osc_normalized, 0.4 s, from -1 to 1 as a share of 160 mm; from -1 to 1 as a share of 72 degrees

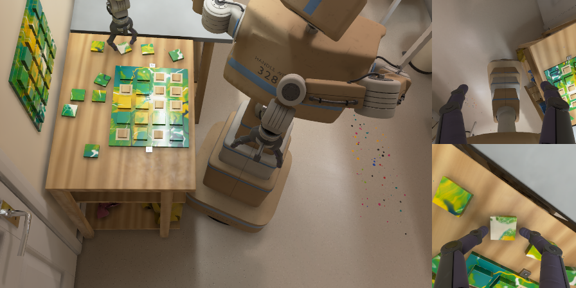R -19 -664 27, 0 0 -100, -82 57 0, 55, tips 0 -36 146, 0 35 147. L 346 -3 295, 0 0 -100, 0 -100 0, 126, tips 0 75 146, 0 -74 147. Base. Camera 892 -63 1328, -45 -6 -89, -38 92 14

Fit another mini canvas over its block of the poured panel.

[0.002, -0.001, -0.059, 0.000, 0.000, 0.000, 0.12, 0.000, 0.000, 0.000, 0.000, 0.000, 0.000, 0.000, 0.000, 0.000, 0.000, 0.000, 0.000, -1.00, 0.000, 0.000, 0.000, 0.000, 0.000, 0.000, 0.000, 0.000, 0.000]
